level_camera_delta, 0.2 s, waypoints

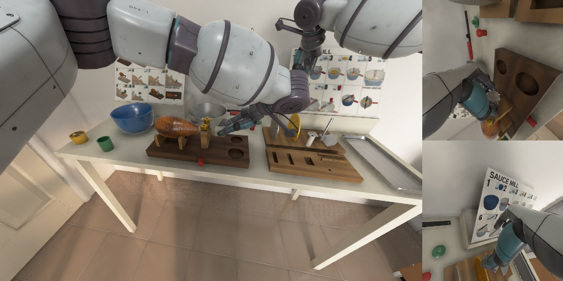R 369 152 624, 1 100 -1, 77 0 64, 59, tips 21 4 153, 21 112 155, 9 54 93. L 46 289 453, -85 53 -2, -19 -34 -92, 31, tips 22 -34 153, 34 -85 155, 9 -86 154. Base. Head 0 36. Camera 394, 0 59 80, 100 0 0

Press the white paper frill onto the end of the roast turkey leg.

R500500500500500500499t500500500i500500500m500500499 L489499501500500500485t501482495i499510498m500510497 B500500500 E500500
